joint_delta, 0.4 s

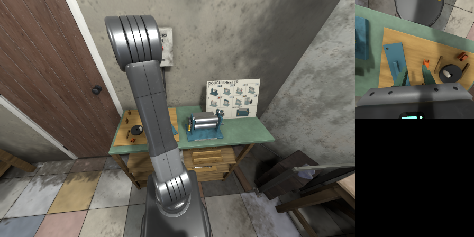R joints -20 30 102 0 48 0, 463 74 112, 0 -1 -100, -34 94 0, 38. Torso joints 459. Base. Head -5 44. Camera -87 -7 684, 71 -7 -70, -9 -100 0

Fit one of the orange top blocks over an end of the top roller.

R447534490502472653500 B500500500
